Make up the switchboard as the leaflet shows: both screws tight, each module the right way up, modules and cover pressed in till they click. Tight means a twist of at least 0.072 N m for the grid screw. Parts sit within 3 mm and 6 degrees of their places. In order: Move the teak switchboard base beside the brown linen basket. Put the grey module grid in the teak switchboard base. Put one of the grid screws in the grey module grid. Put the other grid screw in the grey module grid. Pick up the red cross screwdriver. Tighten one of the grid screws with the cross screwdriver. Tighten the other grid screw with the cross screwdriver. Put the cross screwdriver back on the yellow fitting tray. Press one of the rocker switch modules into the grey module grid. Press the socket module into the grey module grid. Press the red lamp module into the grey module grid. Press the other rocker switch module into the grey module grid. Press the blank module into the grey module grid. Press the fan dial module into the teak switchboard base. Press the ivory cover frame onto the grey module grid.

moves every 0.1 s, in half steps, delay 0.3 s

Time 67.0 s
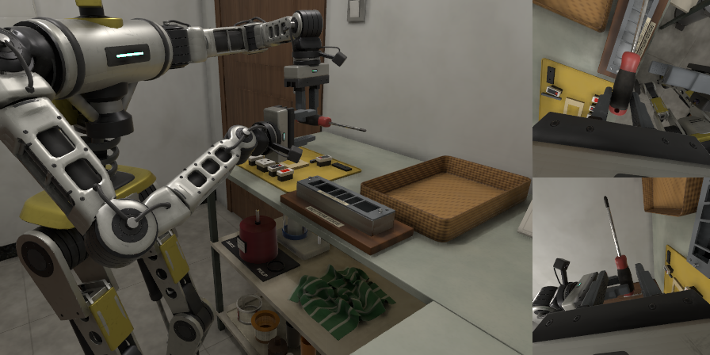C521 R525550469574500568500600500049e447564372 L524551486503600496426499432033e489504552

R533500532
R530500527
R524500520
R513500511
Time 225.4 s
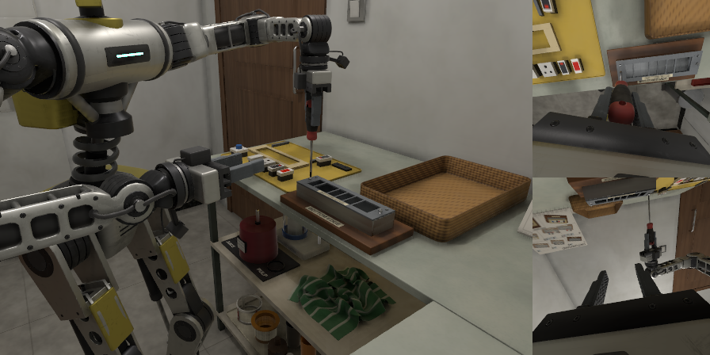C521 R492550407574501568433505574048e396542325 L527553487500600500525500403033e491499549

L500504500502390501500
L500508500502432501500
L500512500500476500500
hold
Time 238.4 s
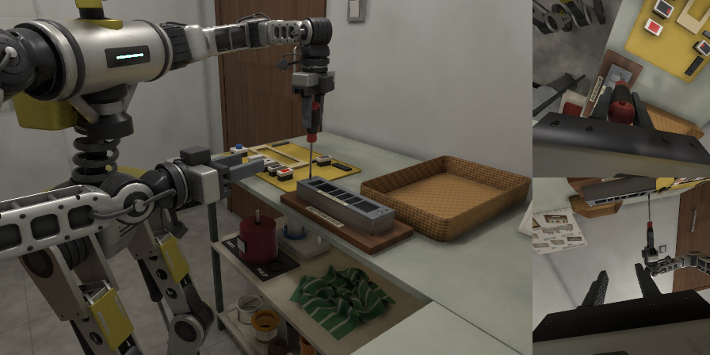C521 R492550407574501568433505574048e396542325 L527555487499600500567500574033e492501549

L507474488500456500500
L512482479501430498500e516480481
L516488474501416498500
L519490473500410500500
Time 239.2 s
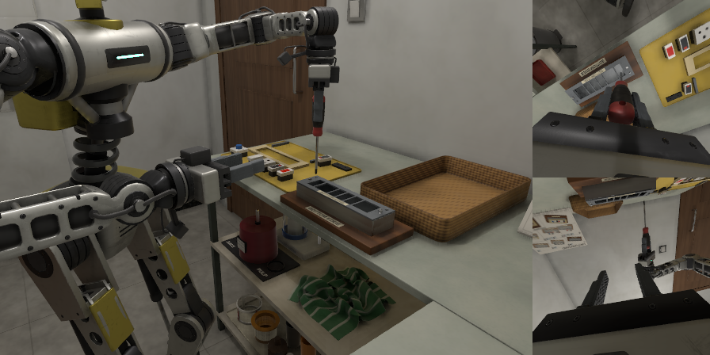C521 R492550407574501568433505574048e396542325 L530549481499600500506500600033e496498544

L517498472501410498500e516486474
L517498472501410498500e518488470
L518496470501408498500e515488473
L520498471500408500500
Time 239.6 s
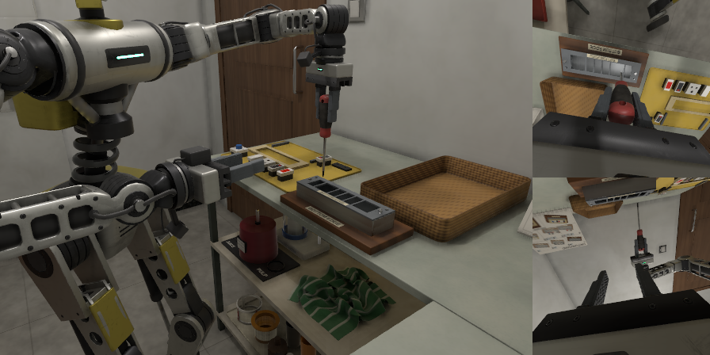C521 R492550407574501567433505574048e396542325 L534549476499600500448499585033e500496538

L520498471500408500500
L517500472501408498500
L517500472501408498500
L518498470501408498500e512488470
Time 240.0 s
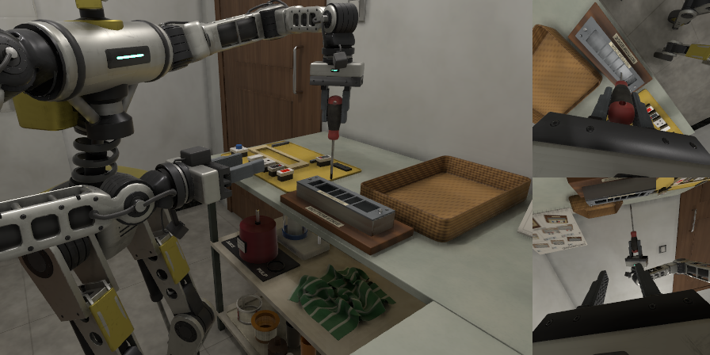C521 R492550407574501568433505574048e396542325 L538548470500600501406499533033e504494532

L518498470498408499500e512488470
L518500470498410499500e512492470
L517502472500410500500e510490468
L517500472501408498500
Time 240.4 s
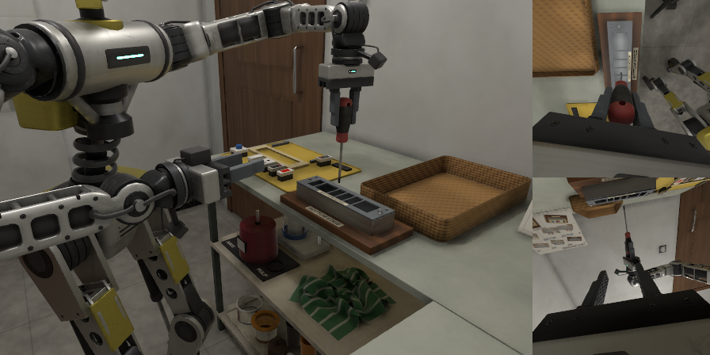C521 R492550407574501568433505574048e396542325 L542548463499600501409500458033e507492525

L520498471501408498500
L518500470500408500500
L517502472500408500500
L517502472500408500500
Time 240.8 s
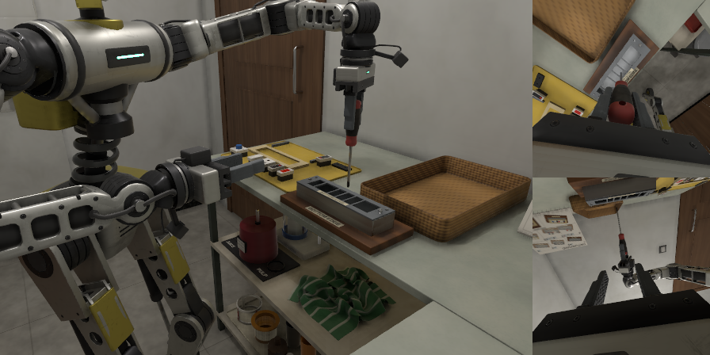C521 R492550407574501568433505574048e396542325 L546548457500600500456500410033e509490518

L517502472500410500500
L517502472501410498500
L520502471501408498500
L520502471498408499500e504492463
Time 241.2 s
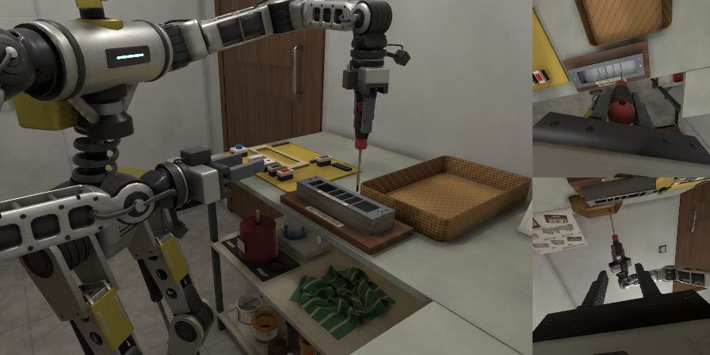C521 R492550407574501568433505574048e396542325 L550548450500600500524500403033e511489511

L517504472498408499500
L517504472501410498500
L516508474500414500500
L514508475498422499500
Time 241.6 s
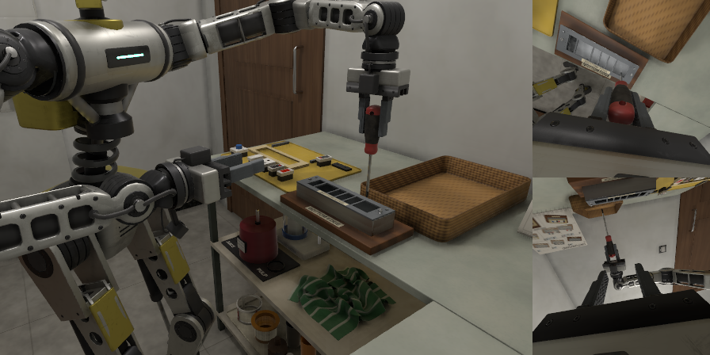C521 R492550407574501567433505574048e396542325 L554549444500600500580500440033e513488503

L511508483498440499500
L505508491500460500500
L501506496500480500500
L500502500
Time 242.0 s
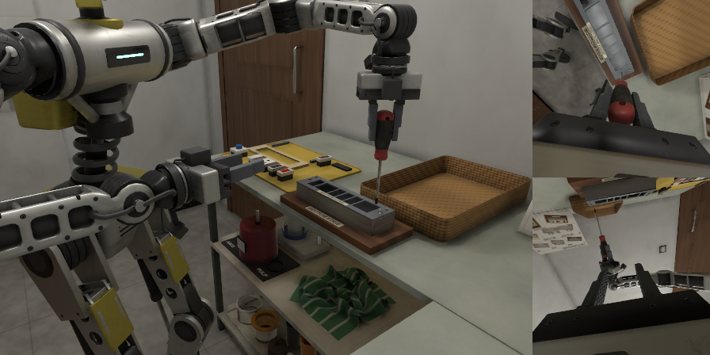C521 R492550407574501568433505574048e396542325 L558551438500600500600500499033e513489495

hold
hold
hold
hold
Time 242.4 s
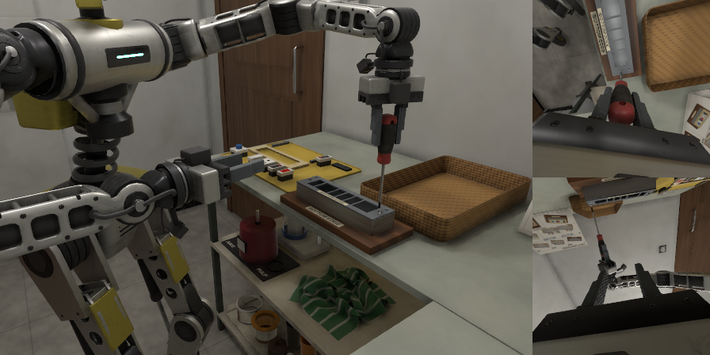C521 R492550407574501568433505574048e396542325 L558552437500600500598500518033e513489493

L503498503500494500500
L507498505500490500500
L507502505500492500500
L502504501
L500506500
L500506500
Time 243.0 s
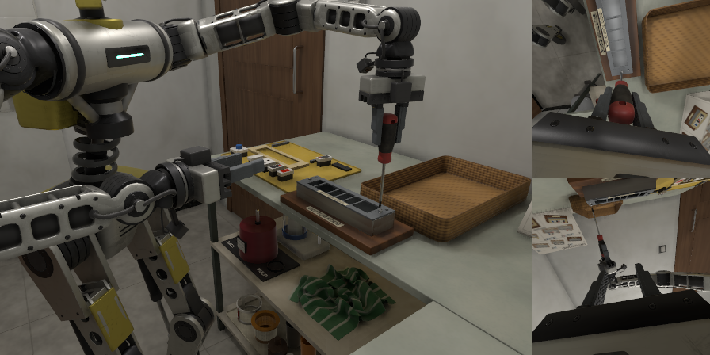C521 R492550407574501568433505574048e396542325 L559552438501600500598499521033e513489494

L500508500
L500506500
L500504500
hold
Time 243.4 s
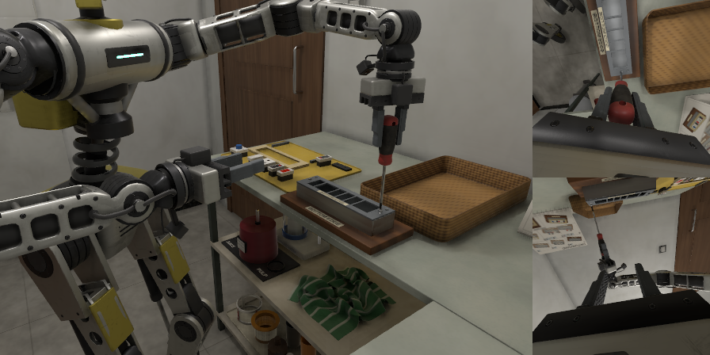C521 R492550407574501568433505574048e396542325 L559553438500600500597500523033e513490493

hold
L500506500502550501500
L500508500502600501500
L499508502502620501500
L499508502500620500500
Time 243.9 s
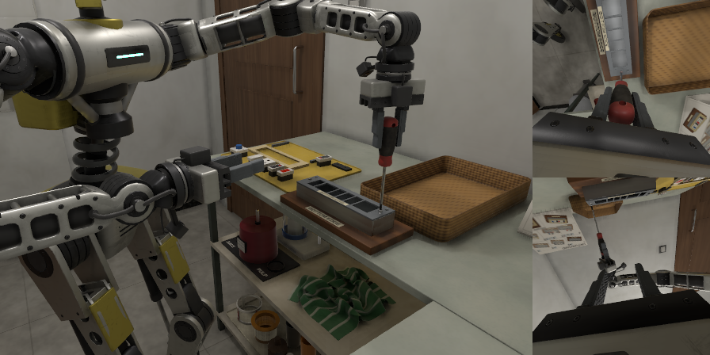C521 R492550407574501568433505574048e396542325 L559554438501600500597499523033e514490493

L499508502500622500500
L500508500502622501500
L500508500502622501500e501506498
L500508500502622501500e500506500
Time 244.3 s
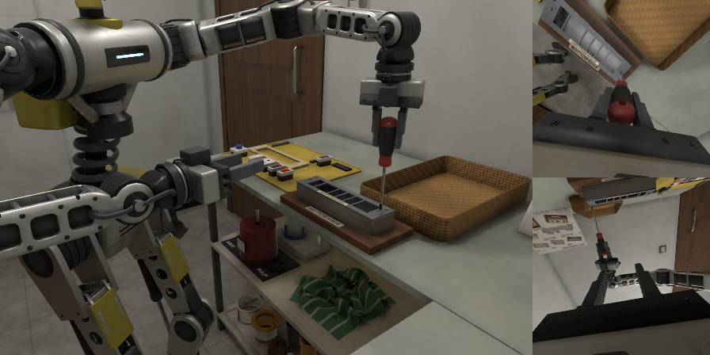C521 R492550407574501568433505574048e396542325 L559554438501600500584499446033e514492494

L499506502502622501500e501508503
L499506502502622501500
L499506502502622501500
L499506502502620501500
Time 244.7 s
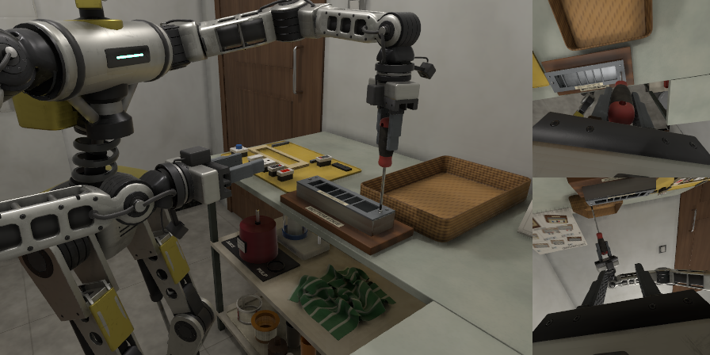C521 R492550407574501568433505574048e396542325 L559554438501600500521500402033e514494494

L499506502502620501500
L500506500502622501500
L502508501502622501500
L501508503502622501500
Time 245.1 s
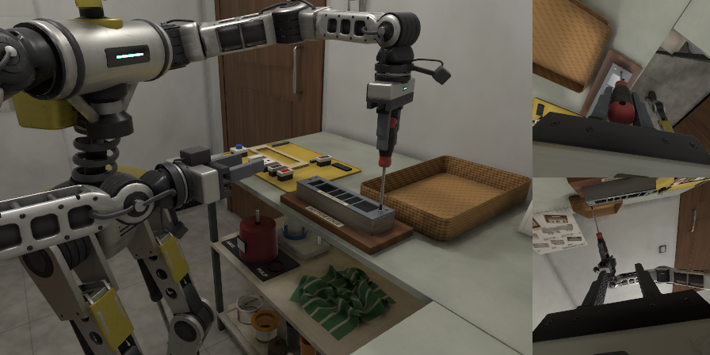C521 R492550407574501568433505574048e396542325 L559554438501600500428501430033e515495495

L499508502500622500500
L499508502502622501500e500502500
L500508500502622501500
L500508500502622501500
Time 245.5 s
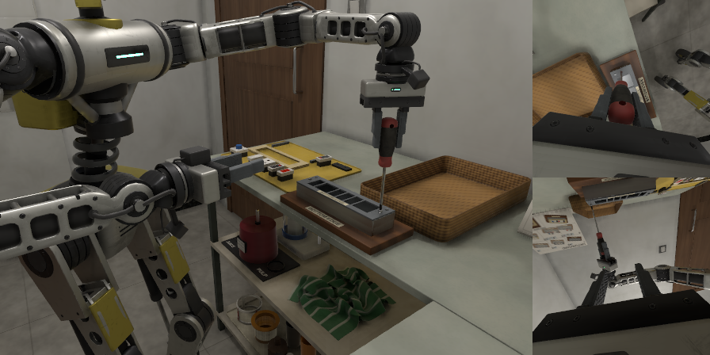C521 R492550407574501568433505574048e396542325 L559554438501600500401501513033e515497495

L502508501502620501500
L501506503502610501500
L499498502
L499492502500500500500
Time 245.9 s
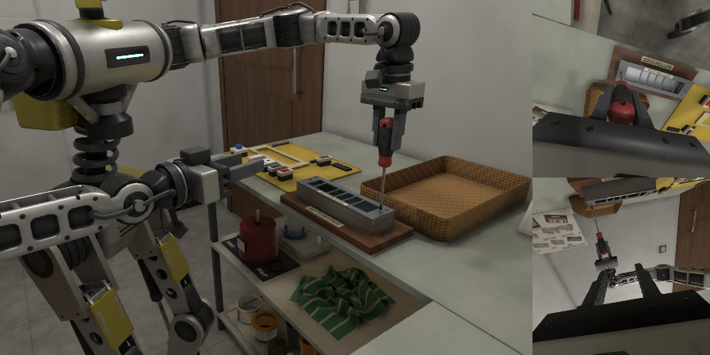C521 R492550407574501568433505574048e396542325 L559554438501600500449500586033e515498495

L500490500500442500500
L500494500500402500500
L501498498500386500500
L500500500498382499500e501490496
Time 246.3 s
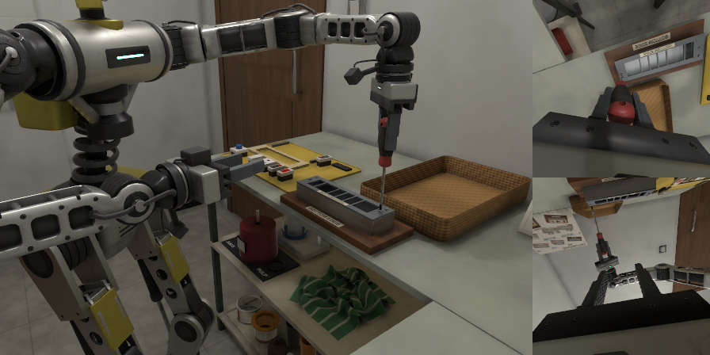C521 R492550407574501568433505574048e396542325 L559554438501600500493500600033e515498496

L500500500498382499500
L500498500498382499500
L500498500499382502500
L500500500500382500500
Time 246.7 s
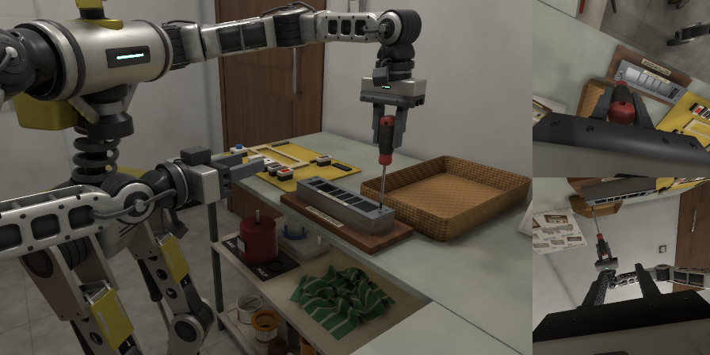C521 R492550407574501568433505574048e396542325 L559553438501600500422500563033e515497495

L500500500500382500500
L500498500498382499500
L500498500498382499500e498486499
L500500500500382500500
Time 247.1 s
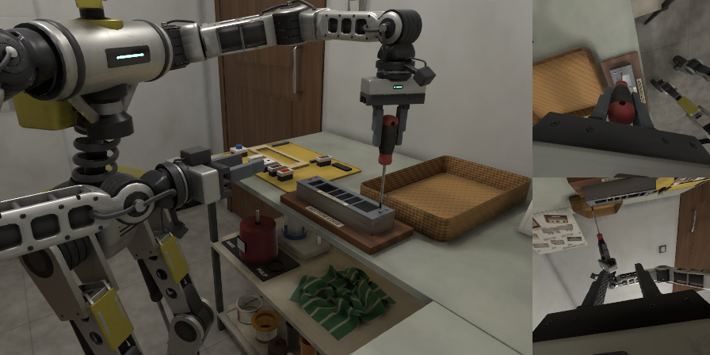C521 R492550407574501568433505574048e396542325 L559553438500600500402500480033e515496495

L500500500500382500500
L500500500500382500500
L500500500500382500500
L500500500500382500500
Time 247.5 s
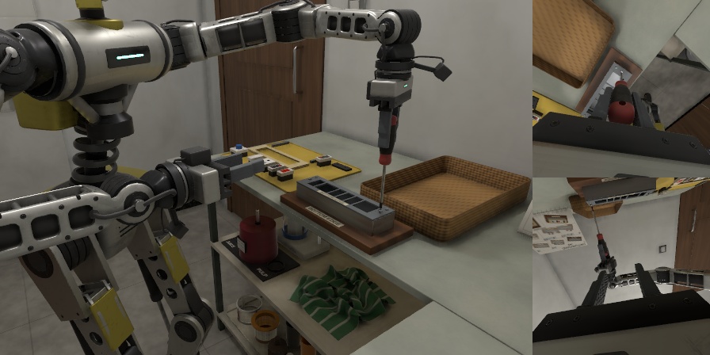C521 R492550407574501568433505574048e396542325 L559553438500600500453500412033e514494495

L500500500500382500500
L500498500498382499500
L500498500498382499500
L499500502500382500500e497486497
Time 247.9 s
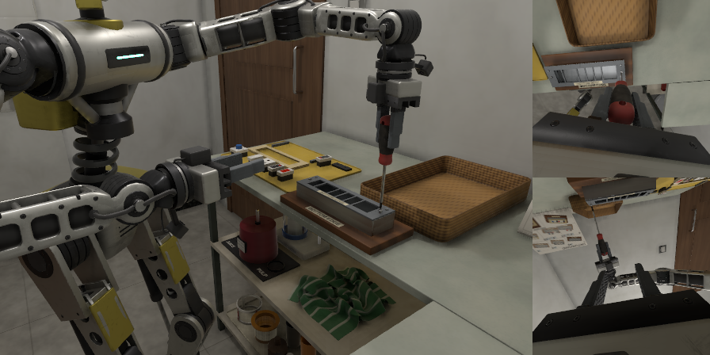C521 R492550407574501568433505574048e396542325 L559553438500600500539500408033e514493494

L498502499500384500500
L500504500500392500500
L500508500500430500500
L500512500
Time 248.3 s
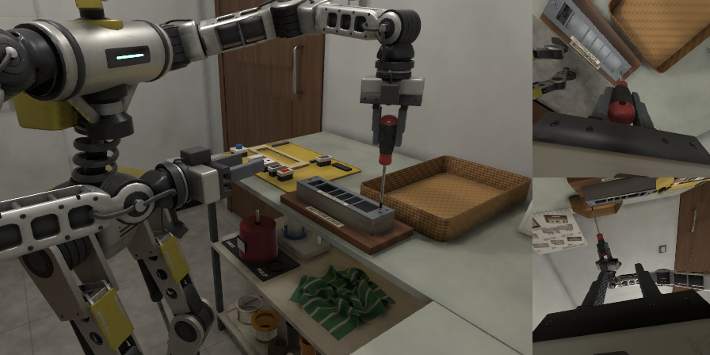C521 R492550407574501568433505574048e396542325 L559553438501600500592499461033e514491494

L500510500500496500500
hold
hold
L499510502500552500500
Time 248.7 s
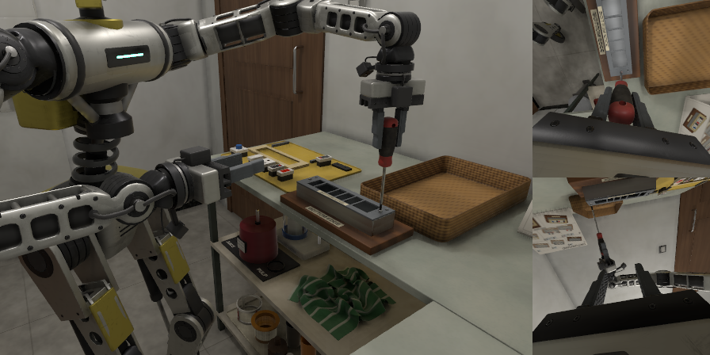C521 R492550407574501568433505574048e396542325 L559554438501600500597499523033e514490493

L502510501500602500500
L502508501502620501500
L500508500502620501500
L500508500500622500500
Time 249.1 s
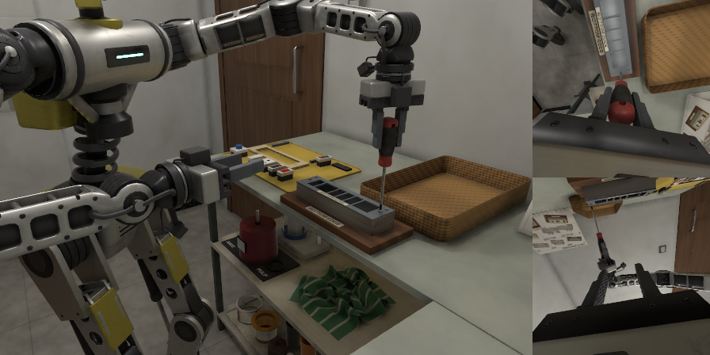C521 R492550407574501568433505574048e396542325 L559554438501600500600499510033e514490493

L501508503500624500500
L499508502500624500500
L500508500502622501500e500506500
L500508500502622501500e501506498
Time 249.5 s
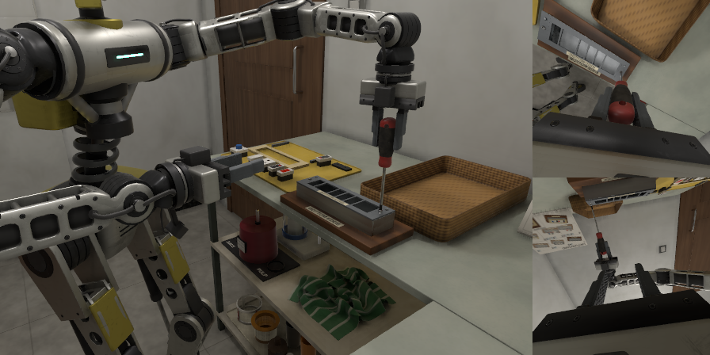C521 R492550407574501568433505574048e396542325 L559554438501600500578500437033e514493494

L500508500502622501500e500506500
L499508502500622500500
L499508502500624500500
L502508501502624501500
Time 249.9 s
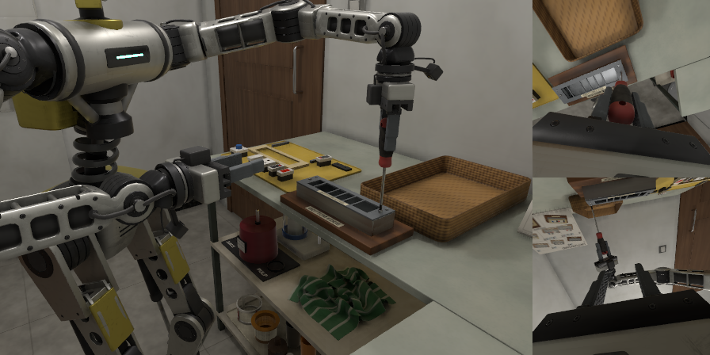C521 R492550407574501568433505574048e396542325 L559554438501600500499500400033e514494494

L502508501502622501500
L500508500502622501500
L499508502500622500500
L499508502500622500500
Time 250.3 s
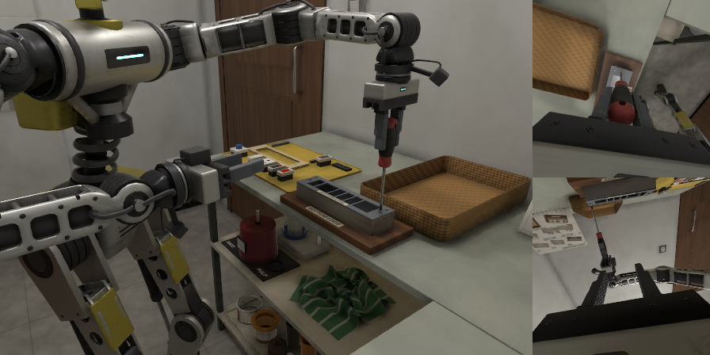C521 R492550407574501568433505574048e396542325 L559554438501600500421500439033e515496495

L502508501502622501500
L502508501502624501500
L502508501502624501500
L499508502500622500500e501500503
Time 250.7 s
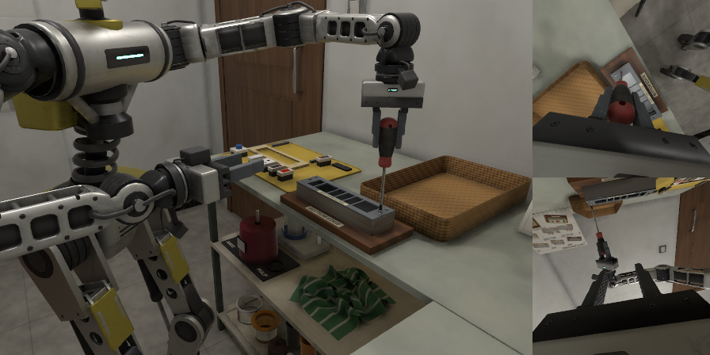C521 R492550407574501568433505574048e396542325 L559554438501600500406501534033e515497495

L499506502500612500500
L500500500
L502492501500500500500
L500492500500442500500
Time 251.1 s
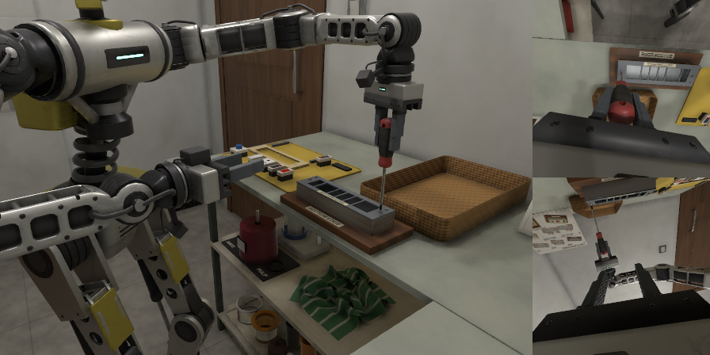C521 R492550407574501568433505574048e396542325 L559554438501600500468500595033e515498495

L500494500500402500500
L500498500500386500500
L500498500500382500500
L500500500498382499500
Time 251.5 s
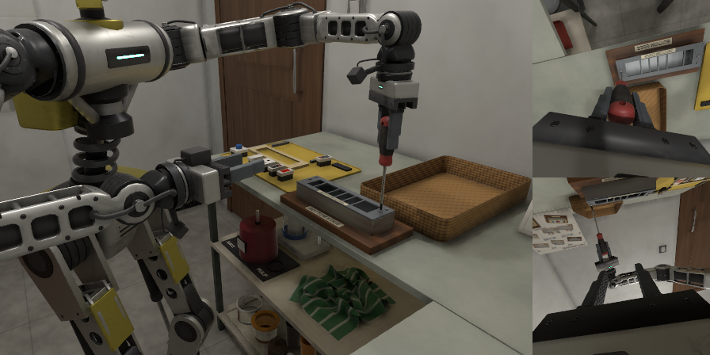C521 R492550407574501568433505574048e396542325 L560553438501600500475500597033e515497495

L500500500498382499500
L499500502500382500500
L500500500500382500500e497486497
L500500500498382499500
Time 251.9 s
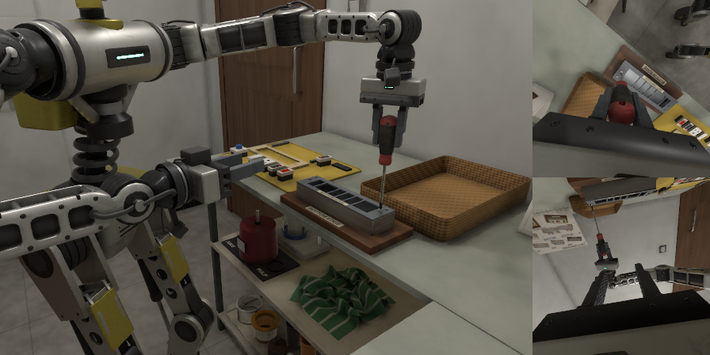C521 R492550407574501568433505574048e396542325 L559553438500600500415500553033e515497495

L500498500498382499500
L500500500500382500500
L501498498500382500500
L500498500500382500500
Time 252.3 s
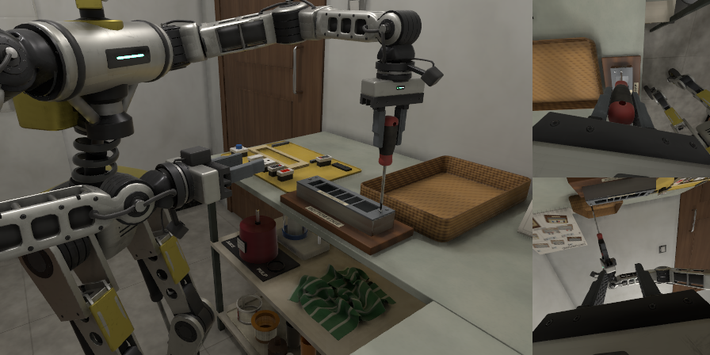C521 R492550407574501568433505574048e396542325 L559553438501600500409501458033e514495495

L500500500498384499500
L500500500498384499500
L500500500500382500500
L500500500500382500500
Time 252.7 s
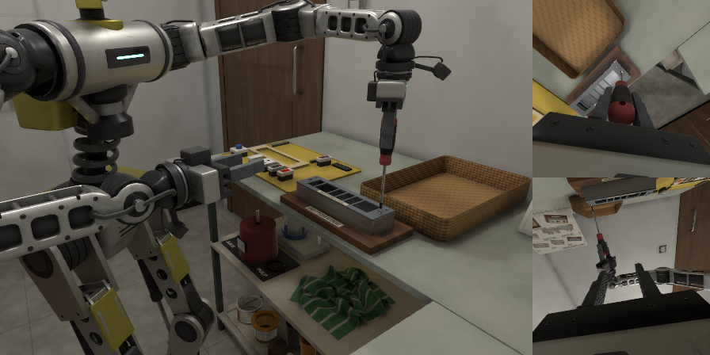C521 R492550407574501568433505574048e396542325 L560553438500600500474500403033e514494494

L500500500500382500500
L500498500498382499500e496484499
L500500500498382499500
L498502499499382502500
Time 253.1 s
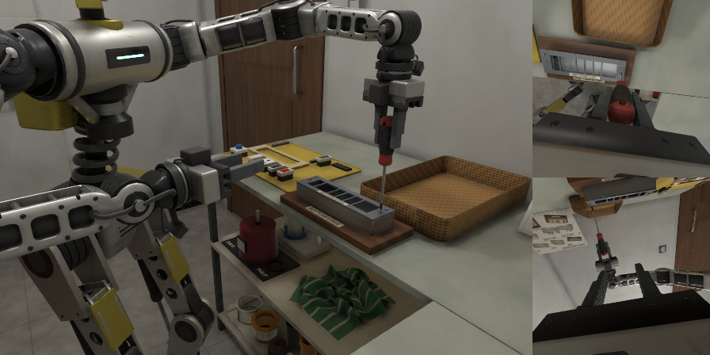C521 R492550407574501568433505574048e396542325 L560553438501600500558500418033e514493494

L500504500499390502500
L500508500500430500500
L500510500
L499510502
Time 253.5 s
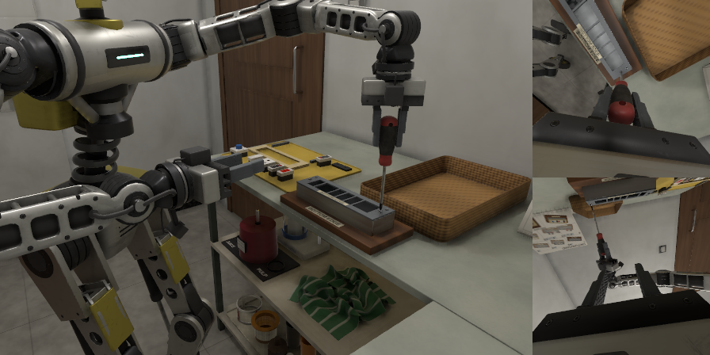C521 R492550407574501568433505574048e396542325 L559553438500600500600500493033e514490493

L499510502500500500500
hold
hold
L502510501502552501500
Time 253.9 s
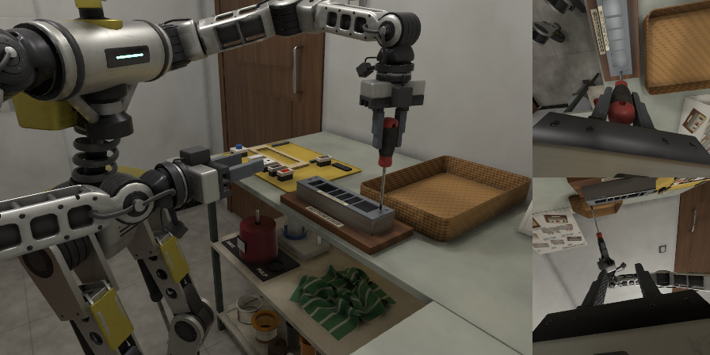C521 R492550407574501568433505574048e396542325 L559554438501600500597499524033e513490493

L502510501502602501500
L502508501502620501500
L501508503500622500500
L501508503500622500500
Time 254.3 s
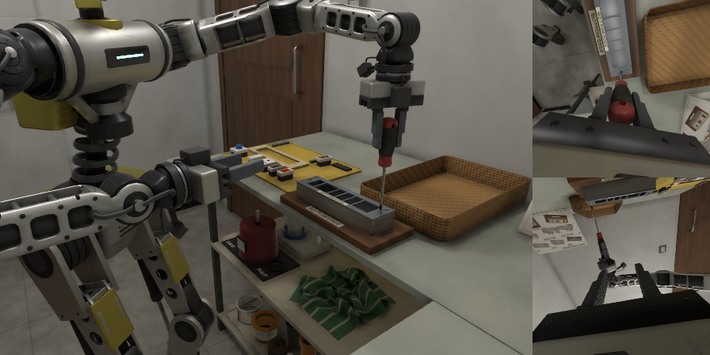C521 R492550407574501568433505574048e396542325 L559554438501600500599499510033e514490493

L500508500500622500500
L500508500502622501500
L500508500500622500500e501506503
L499508502500624500500e500502504
